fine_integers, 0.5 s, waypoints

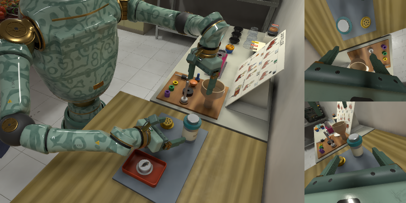R 595 -39 117, 26 91 -34, 96 -27 0, 100. L 586 132 220, 1 -1 -100, -94 34 -1, 95. Base. Camera 846 -494 692, -45 60 -66, 77 64 5
59522,-3889,11666,-16925,-12741,-11895,9960,58581,13185,22004,-18037,25687,-136,9477,0,0,0

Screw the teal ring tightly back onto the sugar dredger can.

59311,-4595,12051,-16773,-12840,-11788,9960,58003,14529,22779,-18829,25194,-38,9477,-4,-1,0
